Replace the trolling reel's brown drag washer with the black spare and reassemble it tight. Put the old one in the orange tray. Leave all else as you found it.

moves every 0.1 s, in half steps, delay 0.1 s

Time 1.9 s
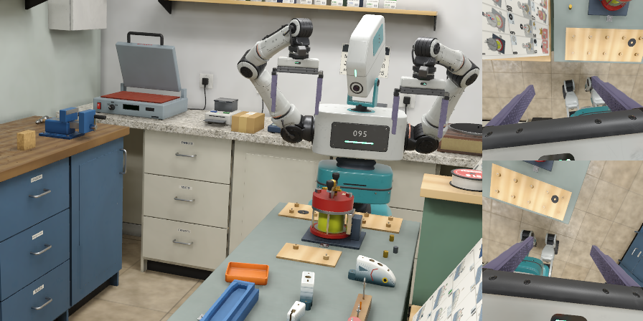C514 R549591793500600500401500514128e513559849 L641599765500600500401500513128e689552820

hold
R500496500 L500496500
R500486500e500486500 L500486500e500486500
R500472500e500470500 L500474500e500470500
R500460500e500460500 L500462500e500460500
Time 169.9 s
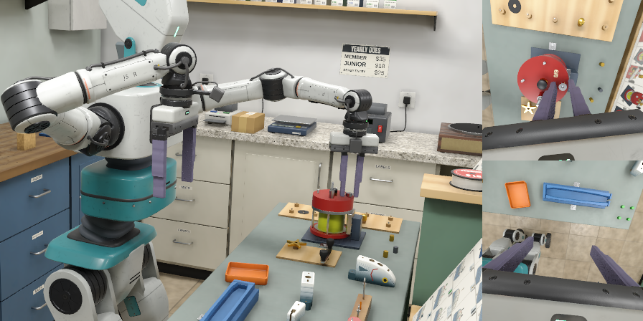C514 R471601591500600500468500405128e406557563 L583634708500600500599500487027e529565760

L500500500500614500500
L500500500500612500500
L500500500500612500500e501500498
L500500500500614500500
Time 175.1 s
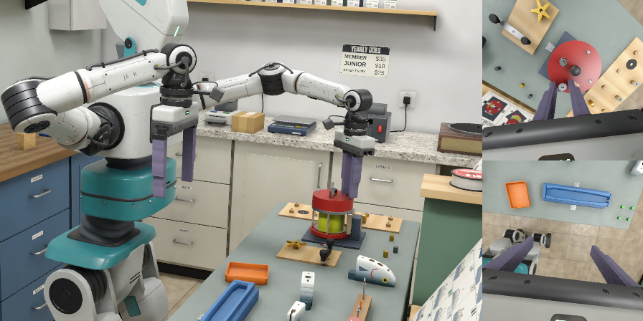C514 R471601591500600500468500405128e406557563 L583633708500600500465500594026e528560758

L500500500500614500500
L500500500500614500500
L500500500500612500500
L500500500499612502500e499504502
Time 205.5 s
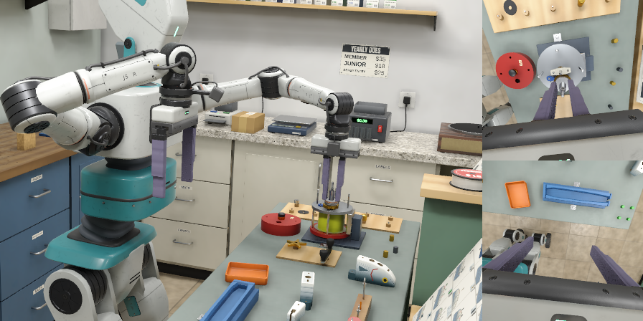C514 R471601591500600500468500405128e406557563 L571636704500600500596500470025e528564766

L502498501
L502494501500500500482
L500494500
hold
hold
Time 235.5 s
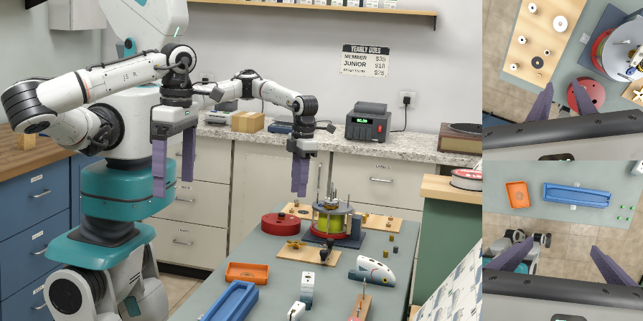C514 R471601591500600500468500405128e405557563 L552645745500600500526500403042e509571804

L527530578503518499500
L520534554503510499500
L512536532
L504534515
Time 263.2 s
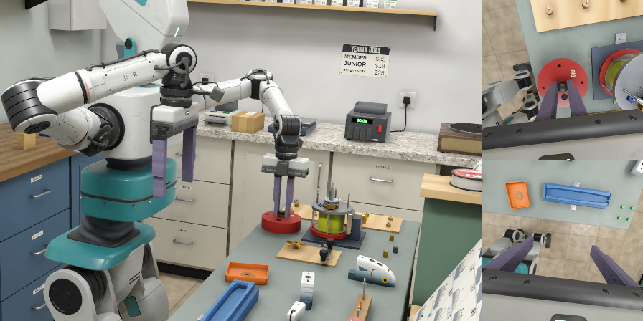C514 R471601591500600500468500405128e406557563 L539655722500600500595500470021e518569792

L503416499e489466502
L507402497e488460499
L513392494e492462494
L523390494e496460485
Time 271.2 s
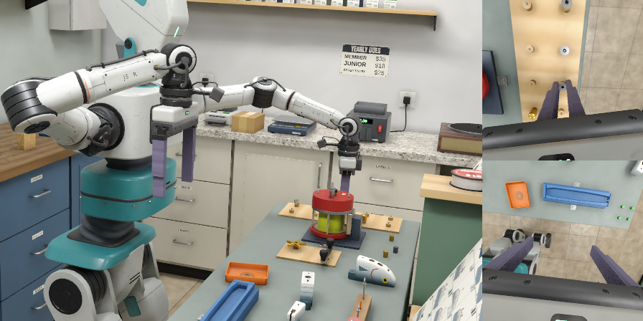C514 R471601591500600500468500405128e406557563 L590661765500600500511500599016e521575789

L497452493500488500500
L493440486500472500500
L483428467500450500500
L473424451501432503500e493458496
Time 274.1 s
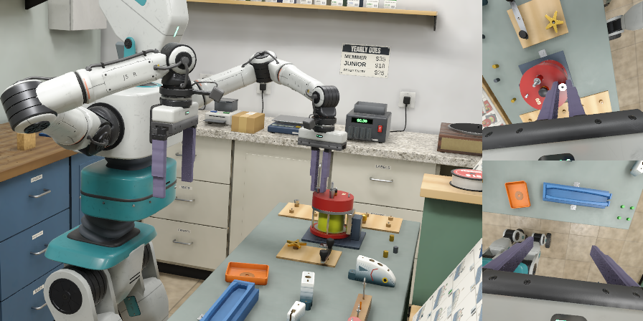C514 R471601591500600500468500405128e406557563 L563633715500600500416500555016e522554777

L500504500500618500500
L500504500500616500500
L500504500500616500500
L500504500500618500500
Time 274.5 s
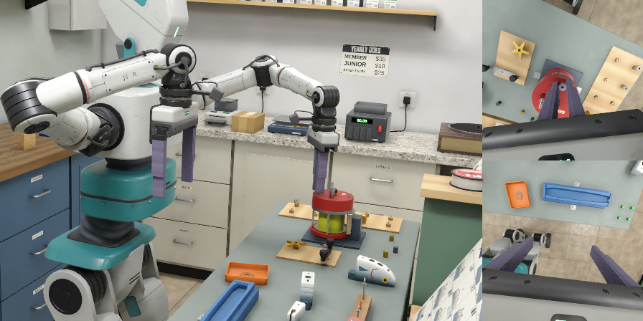C514 R471601591500600500468500405128e406557563 L563633715500600500479500598016e522557777

L500504500500618500500e503510502
L500504500500616500500
L500504500500616500500
L500504500500616500500
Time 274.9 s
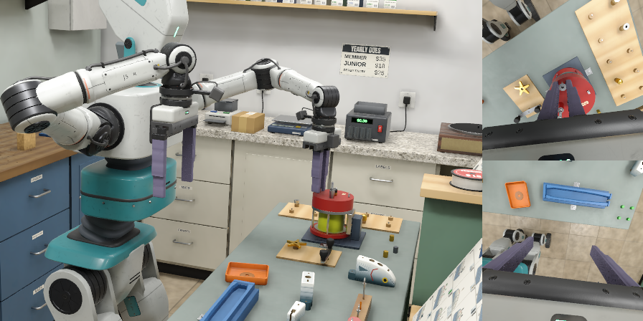C514 R471601591500600500468500405128e406557563 L563633715500600500570500571016e523560778

L500504500500616500500e503508499
L500504500500618500500
L500504500500618500500
L500504500500616500500
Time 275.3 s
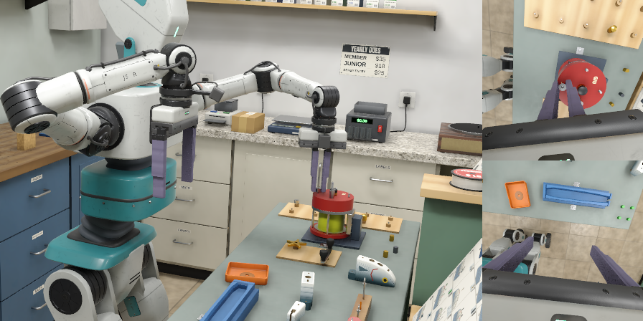C514 R471601591500600500468500405128e406557563 L563633715500600500600500491016e524562779

L500504500500616500500e503508499
L500504500500618500500
L500504500500618500500
L500504500500616500500
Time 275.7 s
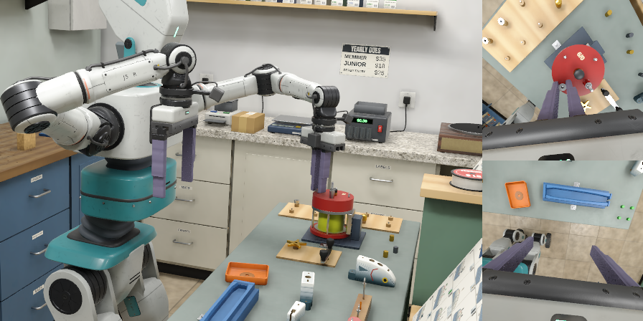C514 R471601591500600500468500405128e406557563 L563633715500600500556500417016e524564779

L500504500500616500500e502508501
L500504500500616500500
L500504500500610500510
L500504500500568500500
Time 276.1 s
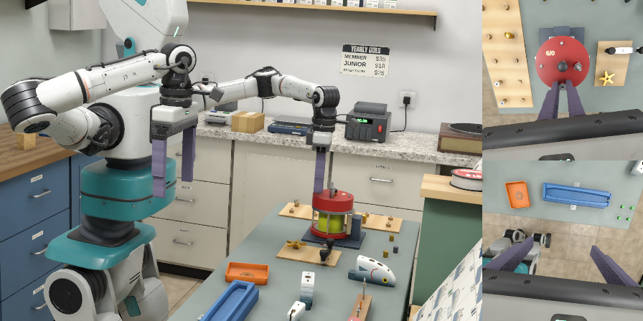C514 R471601591500600500468500405128e406557563 L563633715500600500472500404016e525566779

L500504500500524500500
hold
hold
hold
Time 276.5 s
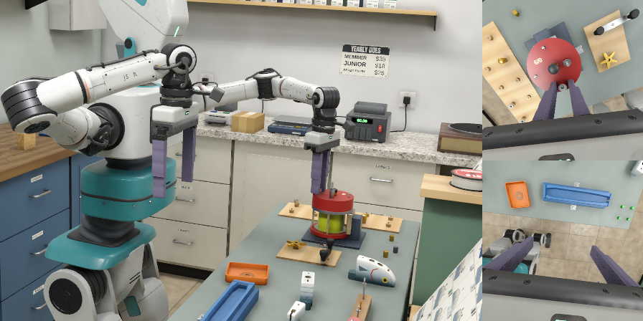C514 R471601591500600500468500405128e406557563 L563634715500600500444500417026e525568779

L500498500500450500500e498490499
L500496500500402500500
L500496500500386500500
L500500500500386500500e498490499
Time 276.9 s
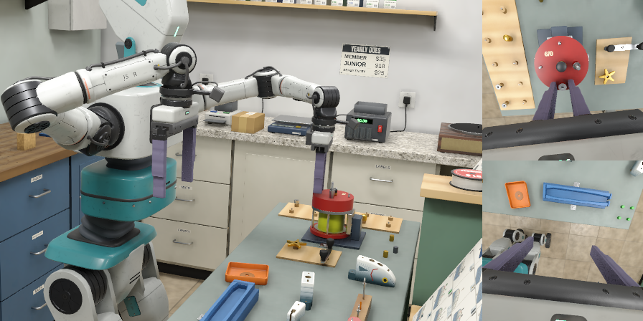C514 R471601591500600500468500405128e406557563 L563633715500600500478500403026e525566779

L500500500500386500500
L501498498500384500500
L500500500500384500500
L500500500500386500500e496486499
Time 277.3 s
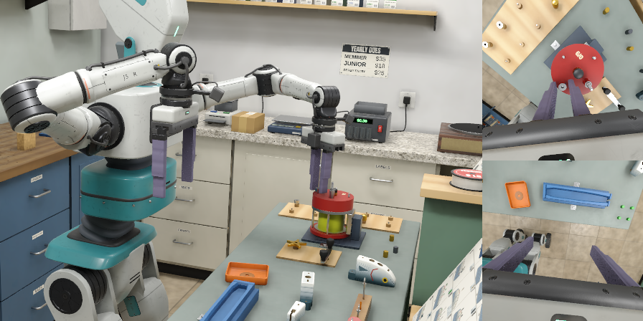C514 R471601591500600500468500405128e406557563 L563633715500600500561500421026e524564779

L500500500500386500500
L500500500500384500500
L500500500500384500500
L500500500500386500500e497486498
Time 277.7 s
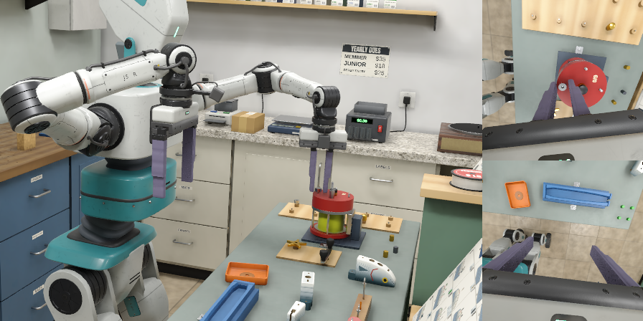C514 R471601591500600500468500405128e406557563 L563633715500600500600500508026e524562778

L500500500500386500500
L500500500501384498500
L500500500501384498500
L500500500500386500500e495482497
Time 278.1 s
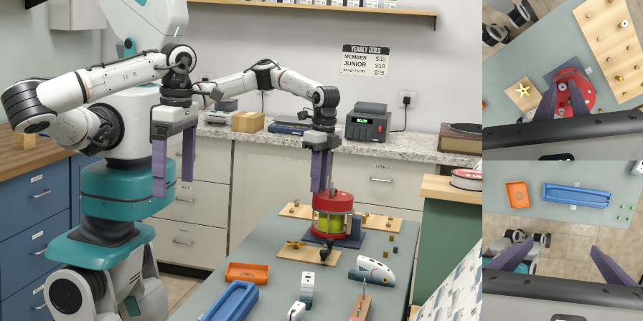C514 R471601591500600500468500405128e406557563 L563633715500600500557500582026e523560778

L500500500500386500500
L500500500500384500500
L500500500500384500500
L500500500500386500500
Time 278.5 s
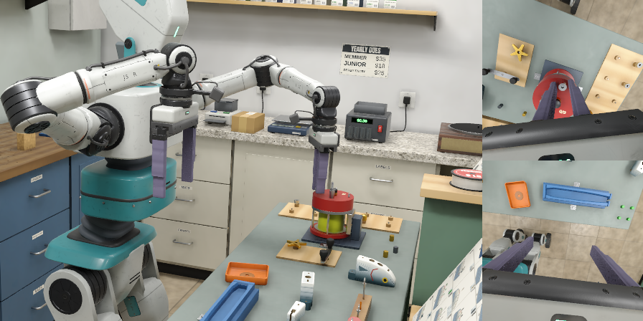C514 R471601591500600500468500405128e406557563 L563633715500600500472500596026e522557777

L500500500500386500500e494482494
L500500500500384500500
L500500500501384498500
L500500500500394500482
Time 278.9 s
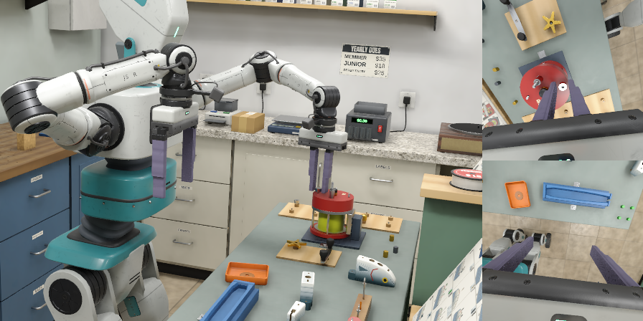C514 R471601591500600500468500405128e406557563 L563633715500600500408500539026e521553776

L500500500500434500500
hold
hold
L500500500500500500500
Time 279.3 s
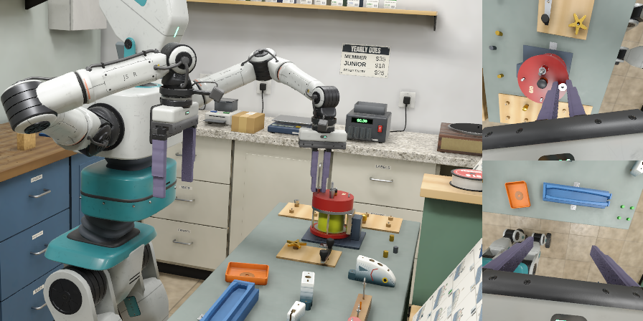C514 R471601591500600500468500405128e406557563 L563633715500600500400500500017e521551775

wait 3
L500500500500550500500
L500500500500598500500
L500500500500614500500e505512503
L500500500500614500500
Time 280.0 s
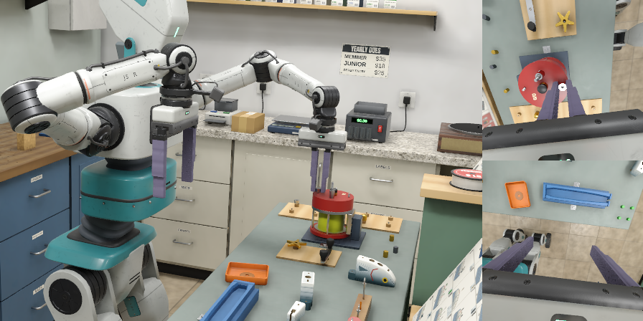C514 R471601591500600500468500405128e406557563 L563633715500600500407500536017e521553776

L500500500500614500500
L500500500500616500500
L500500500500616500500
L500500500500616500500e503508499
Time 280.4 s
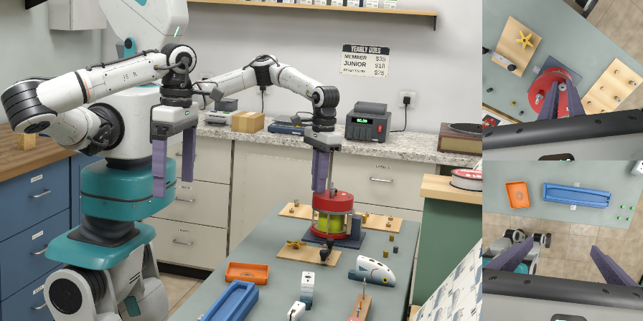C514 R471601591500600500468500405128e406557563 L563633715500600500458500591017e522557778

L500500500500614500500
L500500500500614500500
L500500500500616500500
L500500500500616500500
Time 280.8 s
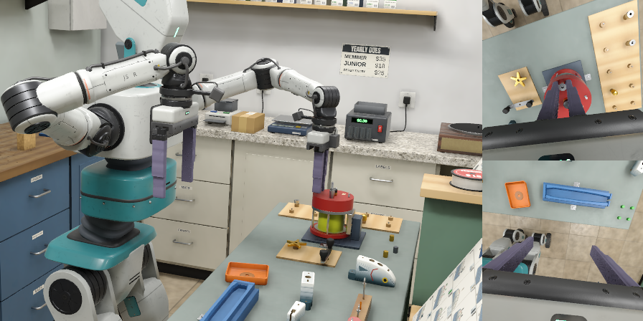C514 R471601591500600500468500405128e406557563 L563633715500600500554500584017e523559778

L500500500501614498500e502506501
L500500500500614500500
L500500500500616500500
L500500500500616500500
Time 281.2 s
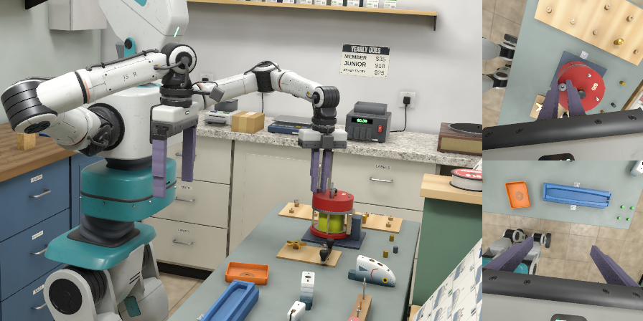C514 R471601591500600500468500405128e406557563 L563633715500600500599500512017e524562779

L500500500500616500500e501506503
L500500500500614500500
L500500500500614500500
L500500500500616500500
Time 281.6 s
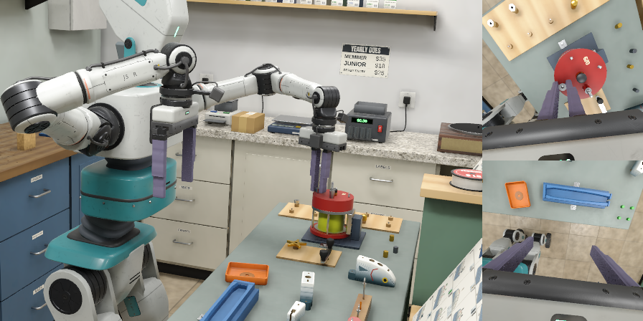C514 R471601591500600500468500405128e406557563 L563633715500600500572500431017e524564779

L500500500500616500500e501506503
L500500500500616500500
L500500500500616500500
L500500500500606500510e500502500
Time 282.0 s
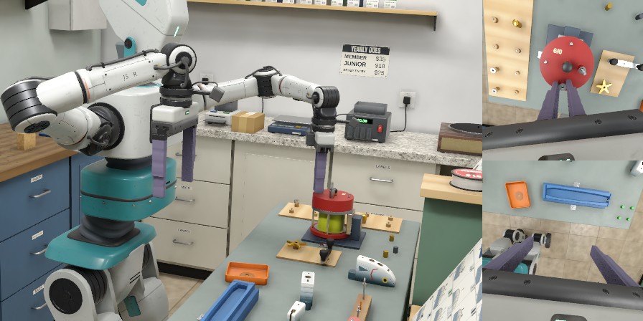C514 R471601591500600500468500405128e406557563 L563633715500600500503500400017e525566779

L500500500500566500500
hold
hold
L500500500500500500500
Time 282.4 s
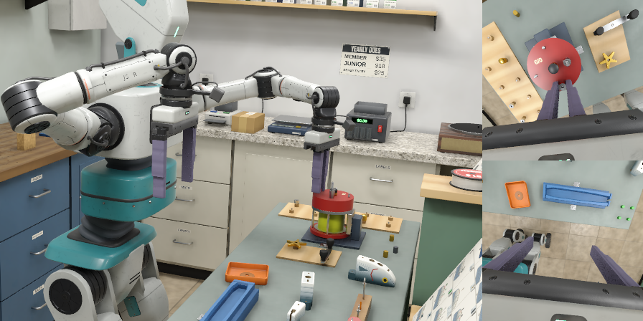C514 R471601591500600500468500405128e406557563 L563633715500600500444500417017e525566779

hold
hold
hold
L500500500500450500500
L500500500500402500500
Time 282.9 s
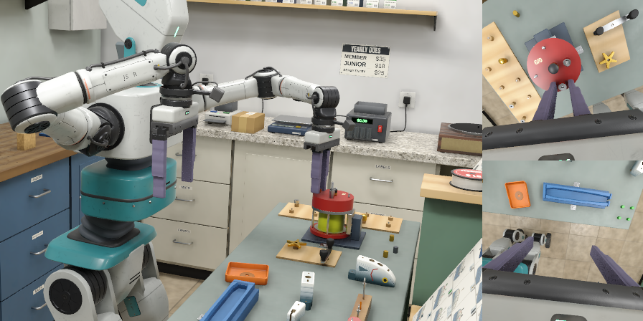C514 R471601591500600500468500405128e406557563 L563633715500600500444500417027e525566779

L500500500500386500500
L500500500500384500500e498490499
L500500500500384500500
L501498498500386500500
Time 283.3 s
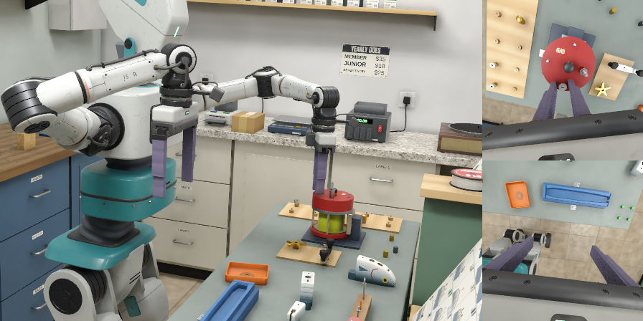C514 R471601591500600500468500405128e406557563 L563633715500600500521500402027e524565779

L500500500500386500500e497486498
L500500500498384499500
L498500499498384499500
L500500500500386500500
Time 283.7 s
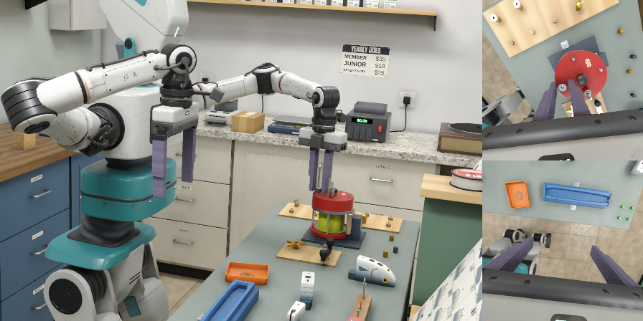C514 R471601591500600500468500405128e406557563 L563633714500600500589500455027e524563779

L500500500500386500500
L500500500500384500500e497486498
L500500500500384500500
L500500500500386500500
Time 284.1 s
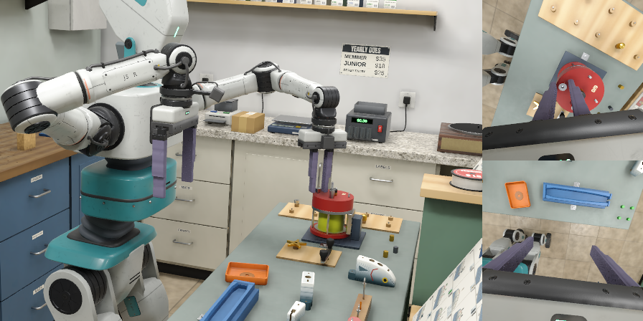C514 R471601591500600500468500405128e406557563 L563633715500600500592500540027e523561778

L500500500500386500500
L500500500500384500500e495482497
L500500500500384500500
L500498500501386498500
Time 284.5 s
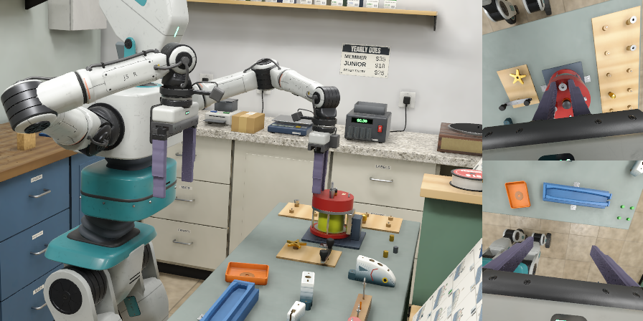C514 R471601591500600500468500405128e406557563 L563633715500600500527500596027e523558778

L500500500500386500500
L500500500500384500500
L500500500500384500500e494482494
L500500500500386500500
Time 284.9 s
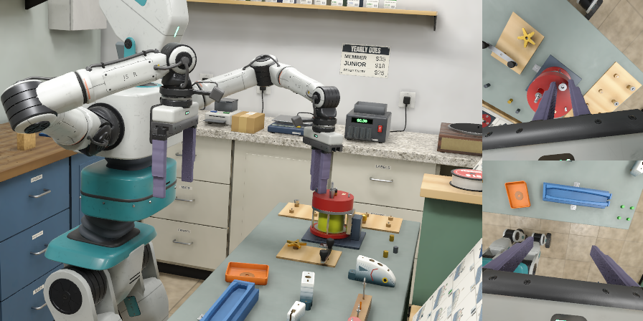C514 R471601591500600500468500405128e406557563 L563633714500600500443500582027e522556777

L500500500500386500500
L500500500500392500481
L500500500500434500500
L500500500500478500500
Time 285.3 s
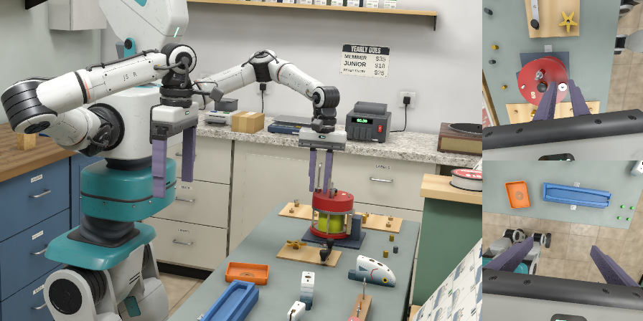C514 R471601591500600500468500405128e406557563 L563633715500600500402500519027e521552776

hold
hold
hold
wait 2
L500500500500550500500
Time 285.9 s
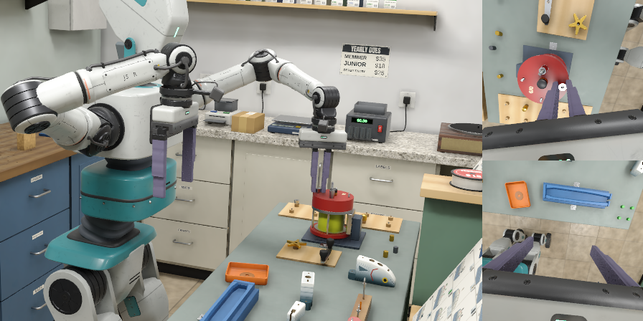C514 R471601591500600500468500405128e406557563 L563633715500600500400500500017e521552776

L500500500500598500500e503508502
L500500500500614500500
L500500500500614500500
L500500500500614500500
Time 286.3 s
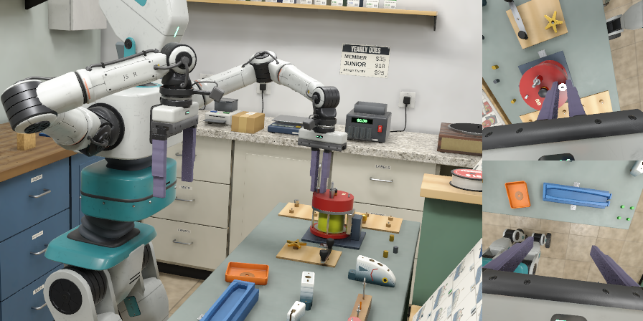C514 R471601591500600500468500405128e406557563 L563633715500600500417500556017e522554776

L500500500500616500500
L500500500500616500500e503510502
L500500500500614500500
L500500500500614500500
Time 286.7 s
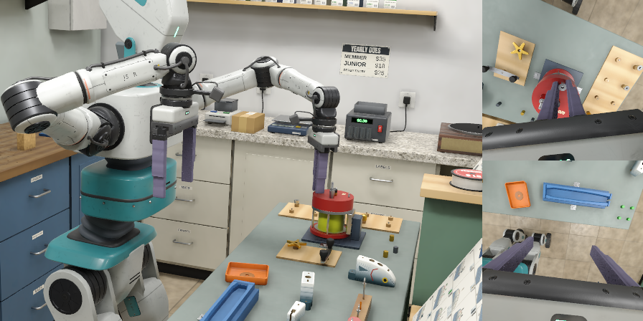C514 R471601591500600500468500405128e406557563 L563633715500600500491500600017e523557778

L500500500500616500500
L500500500500616500500
L500500500500616500500e502506501
L500500500500614500500
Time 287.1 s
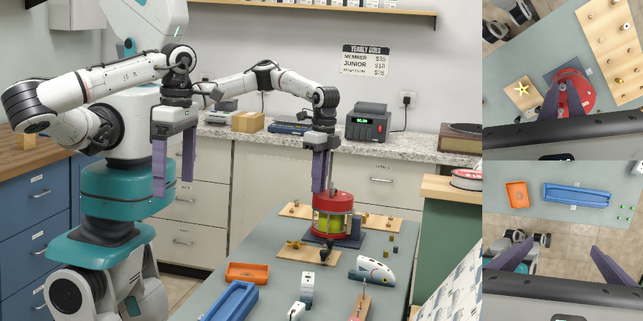C514 R471601591500600500468500405128e406557563 L563633715500600500571500570017e523561778

L500500500500614500500
L500500500500616500500
L500500500500616500500e502508501
L500500500500614500500
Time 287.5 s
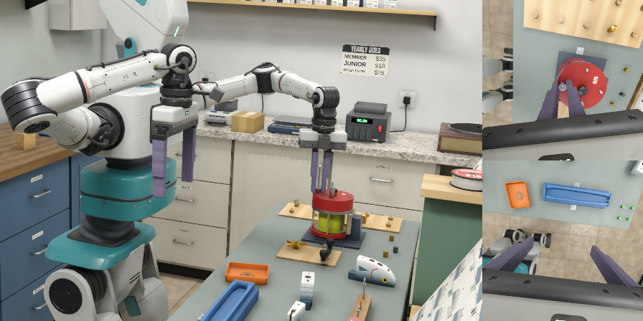C514 R471601591500600500468500405128e406557563 L563633715500600500599500490017e524563779

L500500500500614500500
L500500500500616500500
L500500500500616500500e501502498
L500500500500616500500
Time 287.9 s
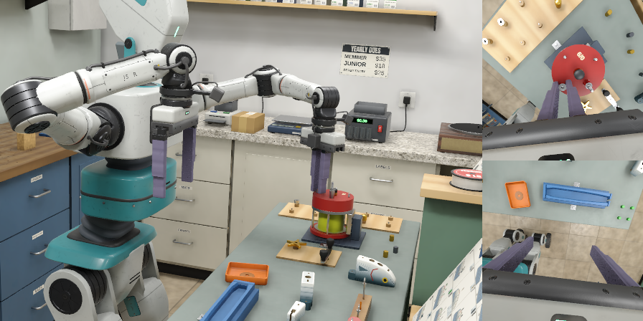C514 R471601591500600500468500405128e406557563 L563634715500600500555500417017e524565779

L500500500500616500500
L500500500500614500500
L500500500500606500510
L500500500500566500500
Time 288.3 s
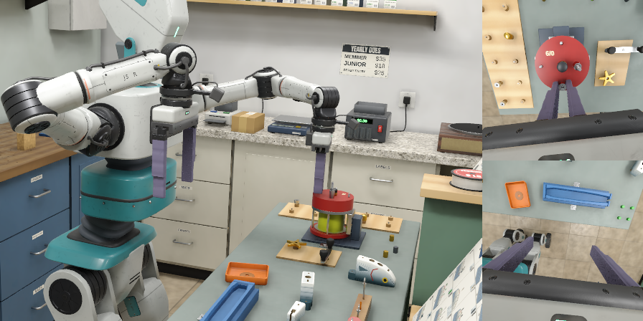C514 R471601591500600500468500405128e406557563 L563634715500600500471500404017e525567779

L500500500500522500500
L500500500500504500500
hold
hold
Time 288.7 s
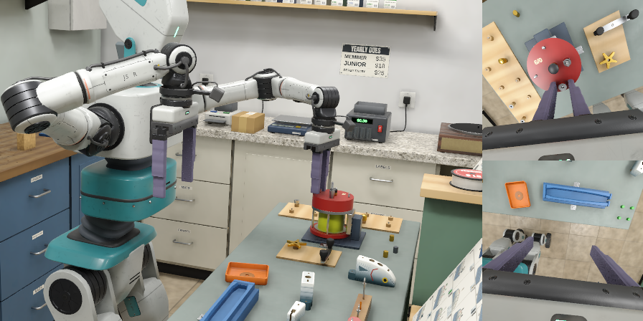C514 R471601591500600500468500405128e406557563 L563634715500600500444500417027e525568780

L500500500500450500500e498488499
L500500500500400500500
L500498500500386500500
L500500500500386500500
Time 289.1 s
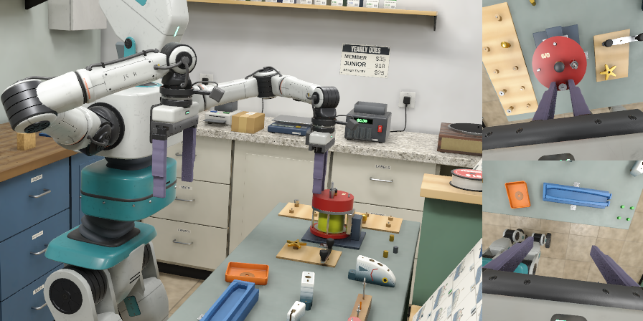C514 R471601591500600500468500405128e406557563 L563633715500600500478500402027e525566779

L500500500500384500500e498486496
L500500500500384500500
L500500500500386500500
L500500500500386500500
